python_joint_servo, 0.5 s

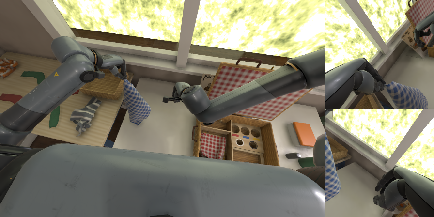R joints 92 54 -123 135 14 -63 135, 440 -25 1088, 5 16 -99, 100 2 5, 10, tips 17 33 123, 25 60 124, 6 60 124, -13 40 66. L joints -1 62 -6 138 55 -67 18, 474 229 1172, 3 -5 -100, -88 48 -5, 0, tips 16 -45 123, 24 -52 125, 6 -45 122, -14 -43 56. Torso joints 866. Base. Head 6 63. Camera 113 7 1600, 45 5 -89, 10 -99 0
right.servo_j([1.603, 0.937, -2.155, 2.362, 0.252, -1.099, 2.352])
right.gripper.move(0.010)
right.move_thumb(0.017, 0.033, 0.123)
right.move_index(0.025, 0.060, 0.124)
right.move_middle(0.006, 0.060, 0.124)
right.move_ring(-0.013, 0.040, 0.066)
left.servo_j([-0.026, 1.081, -0.109, 2.416, 0.959, -1.174, 0.321])
left.gripper.move(0.000)
left.move_thumb(0.016, -0.045, 0.123)
left.move_index(0.024, -0.052, 0.125)
left.move_middle(0.006, -0.045, 0.122)
left.move_ring(-0.014, -0.043, 0.056)
torso.move(0.866)
base.move(0.000, 0.000, 0.000)
head.move(0.101, 1.098)

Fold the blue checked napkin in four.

right.servo_j([1.516, 0.975, -2.178, 2.306, 0.080, -0.969, 2.354])
right.gripper.move(0.020)
right.move_thumb(0.017, 0.028, 0.123)
right.move_index(0.025, 0.066, 0.124)
right.move_middle(0.006, 0.065, 0.124)
left.servo_j([0.047, 1.122, -0.081, 2.376, 1.205, -1.171, 0.033])
left.move_thumb(0.022, -0.078, 0.105)
left.move_index(0.022, -0.030, 0.115)
left.move_middle(0.006, -0.034, 0.115)
left.move_ring(-0.013, -0.043, 0.056)
